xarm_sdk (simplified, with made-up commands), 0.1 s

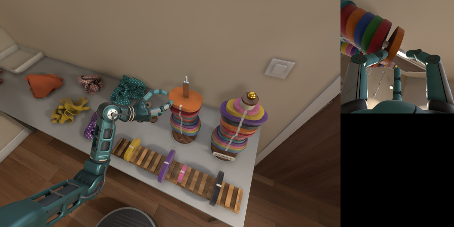R 661 -179 1145, 70 -72 0, 0 0 100, 49, tips 0 -34 152, 28 16 152, -28 16 152. Base. Camera 246 -358 1692, 53 22 -82, 30 -95 -6
arm.set_servo_cartesian([660.9, -178.5, 1145.3, 90.0, 0.3, 44.2])
arm.set_gripper_position(284)
arm.move_thumb(0.0, -34.3, 152.3)
arm.move_index(28.0, 16.2, 152.2)
arm.move_middle(-28.0, 16.2, 152.0)
base.move(0.0, 0.0, 0.0)

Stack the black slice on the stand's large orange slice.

arm.set_servo_cartesian([653.9, -171.5, 1144.2, 90.1, 0.3, 44.2])
arm.set_gripper_position(281)
arm.move_thumb(0.0, -33.7, 152.1)
arm.move_index(28.0, 16.0, 152.2)
arm.move_middle(-28.9, 16.0, 152.3)
